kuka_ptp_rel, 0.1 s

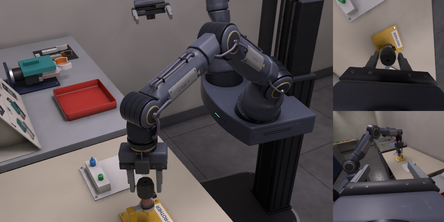R joints 14 0 1 114 62 84 66, 365 -114 346, 11 98 -14, 99 -12 -6, 110. L joints 8 47 -36 49 9 79 -143, 564 482 127, 0 1 -100, -94 34 0, 55. Torso joints 515. Camera 710 1176 791, -24 -81 -53, -95 30 -2

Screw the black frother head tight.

L: PTP_REL {A1 -0.02, A2 0.02, A3 0.01, A4 -0.05, A5 -0.01, A6 0.05, A7 0.04}
L: GRIP(59.3)
